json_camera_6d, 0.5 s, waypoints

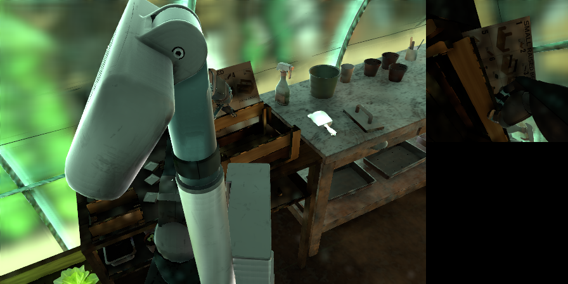R 84 -119 1327, 58 49 65, -44 -48 76, 7, tips 16 37 124, 24 59 125, 6 58 124. Base. Camera 908, -10 -78 -62
{"arm": {"position": [0.084, -0.119, 1.327], "rotation": [-0.683, 0.728, 0.065, -0.439, -0.480, 0.760], "gripper": 0.007, "thumb": [0.016, 0.037, 0.124], "index": [0.024, 0.059, 0.125], "middle": [0.006, 0.058, 0.124]}, "base": [0.000, 0.000, 0.000]}

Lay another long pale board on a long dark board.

{"arm": {"position": [0.087, -0.085, 1.353], "rotation": [-0.683, 0.728, 0.064, -0.440, -0.480, 0.759], "gripper": 0.000, "thumb": [0.018, 0.052, 0.118], "index": [0.022, 0.049, 0.122], "middle": [0.006, 0.051, 0.121]}, "base": [0.000, 0.000, 0.000]}
